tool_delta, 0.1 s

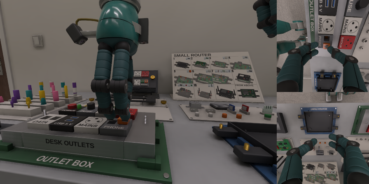R 264 -83 202, 0 100 0, -99 0 11, 30, tips 0 -24 146, 12 23 147, -12 23 147. L -28 54 184, -1 100 0, 15 0 99, 23, tips 0 21 145, 12 -20 147, -12 -20 147. Base. Camera 133, 0 16 99, 100 0 0

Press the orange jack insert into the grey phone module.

R500500500500500500501t500500500i500500500m500500500 L500491507499500500500t500500500i500500500m500500500 B500500500
